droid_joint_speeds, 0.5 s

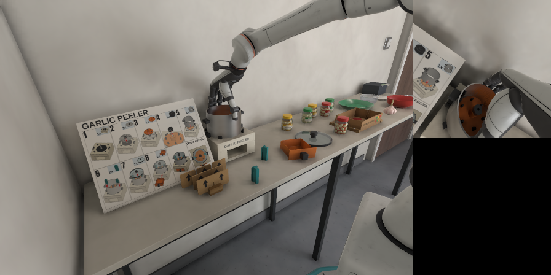R joints 4 12 95 -25 43 12, 714 -55 192, 3 0 -100, 95 -31 2, 136, tips 22 -27 168, 30 157 174, 5 153 175, -18 149 173, -39 145 147. Torso joints 401. Base. Camera 172 574 463, 65 -63 -42, -72 -69 -8

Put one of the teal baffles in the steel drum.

[0.01, -0.17, 0.01, 0.00, 0.18, -0.11, 0.00, 0.000, 0.005, 0.005, 0.000, -0.009, 0.005, 0.000, 0.000, 0.000, 0.000, 0.006, -0.004, -0.002, 0.010, -0.007, 0.000, 0.000, 0.000, 0.000]
